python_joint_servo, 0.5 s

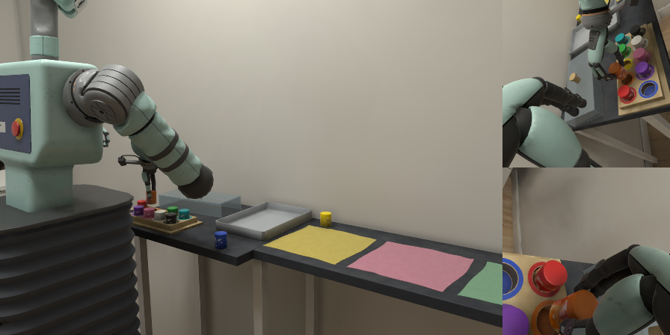R joints 46 13 -59 106 51 -93 61, 373 101 80, 0 -1 -100, 68 73 -1, 26, tips 12 19 104, 18 57 105, 3 59 105. L joints 3 48 29 137 133 -126 27, 301 312 233, 0 0 -100, -58 82 0, 81, tips 13 10 103, 18 -89 104, 3 -90 105. Torso joints 286. Base. Camera -512 -1113 429, 74 65 -18, 66 -75 -2
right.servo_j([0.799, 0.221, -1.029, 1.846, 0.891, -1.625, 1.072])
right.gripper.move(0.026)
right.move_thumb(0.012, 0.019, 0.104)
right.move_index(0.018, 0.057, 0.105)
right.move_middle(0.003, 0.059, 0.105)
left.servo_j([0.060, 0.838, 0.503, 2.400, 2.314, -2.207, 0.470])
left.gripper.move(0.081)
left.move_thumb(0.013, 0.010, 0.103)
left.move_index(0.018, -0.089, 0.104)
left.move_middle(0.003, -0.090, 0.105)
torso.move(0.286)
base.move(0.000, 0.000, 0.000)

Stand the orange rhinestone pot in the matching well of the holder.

right.servo_j([0.779, 0.230, -1.045, 1.825, 0.853, -1.557, 1.035])
right.gripper.move(0.011)
right.move_thumb(0.013, 0.032, 0.101)
right.move_index(0.017, 0.049, 0.103)
right.move_middle(0.004, 0.055, 0.104)
left.servo_j([0.060, 0.837, 0.503, 2.398, 2.314, -2.207, 0.469])
